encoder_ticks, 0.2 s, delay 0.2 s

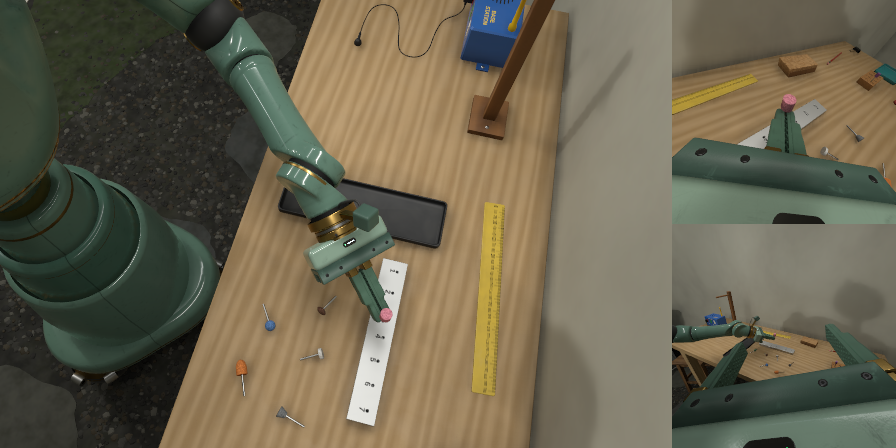R joints 21 37 -18 135 -116 51 -48, 409 -69 1171, 41 91 -7, 89 -38 26, 110. L joints 4 33 -4 94 -161 31 -2, 550 389 882, 89 -4 -45, -5 -100 0, 2. Torso joints 383. Camera 660 234 1573, -33 23 -91, 55 84 1
2284,2469,1847,3587,725,2633,1504,110,2092,2420,2004,3116,221,2399,2025,2,383

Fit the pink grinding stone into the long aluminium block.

2285,2469,1847,3589,723,2634,1507,110,2125,2375,1993,3019,275,2336,1955,0,383
